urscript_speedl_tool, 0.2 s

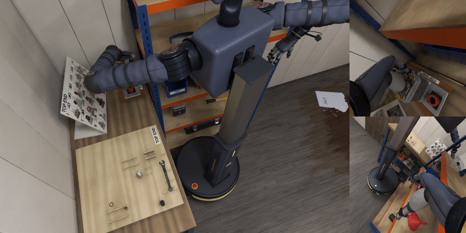R 570 894 964, 0 100 0, -88 0 -47, 96, tips 15 -12 123, 21 106 124, 4 106 125, -13 107 122, -28 104 102. L -311 946 1000, 0 100 0, -21 0 -98, 8, tips 15 -32 125, 24 -54 126, 6 -56 125, -10 -41 66, -22 -39 60. Base. Camera 1135, -3 83 55, 100 4 0

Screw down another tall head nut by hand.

speedl(in_tool([0.000, 0.000, 0.000, 0.00, 0.00, 0.00]), a=5) # right
rq_move(0) # right
set_thumb([0.000, 0.000, 0.000]) # right
set_index([0.000, 0.000, 0.000]) # right
set_middle([0.000, 0.000, 0.000]) # right
set_ring([0.000, 0.000, 0.000]) # right
set_little([0.000, 0.000, 0.000]) # right
speedl(in_tool([0.002, 0.002, 0.001, 0.00, -0.02, 1.28]), a=5) # left
rq_move(255) # left
set_thumb([0.006, -0.071, -0.024]) # left
set_index([-0.008, 0.038, -0.014]) # left
set_middle([0.001, 0.037, -0.014]) # left
set_ring([0.000, 0.000, -0.015]) # left
set_little([0.005, 0.000, -0.009]) # left
set_base([0.000, 0.000, 0.00])
